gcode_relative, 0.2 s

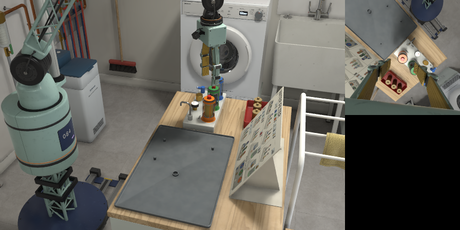R 761 226 267, 2 1 -100, -60 80 0, 90. Base. Camera 1035 -1215 1035, -25 79 -55, 96 29 -2

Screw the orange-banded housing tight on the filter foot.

G91 G1 X-0.1 Y0.9 Z10.9 A0.0 B0.0 C0.0 S90.4
